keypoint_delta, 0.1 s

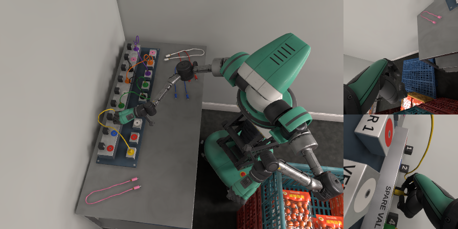R -344 1330 798, -74 45 50, -60 -12 -79, 0, tips 14 37 105, 18 59 108, 7 45 63, -10 43 55, -22 42 51. L 253 1130 291, 11 97 -23, 90 0 43, 11, tips 17 -28 106, 18 -65 108, 6 -44 74, -10 -40 66, -22 -39 60. Base. Camera 1412, -2 86 52, 100 2 0

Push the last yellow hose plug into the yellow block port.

R501520502501502501496499494t508525481i506472477m500500500r500500500l500500500 L497501499505500502497500498t500501500i500500500m500499500r500500500l501500501 B500500500
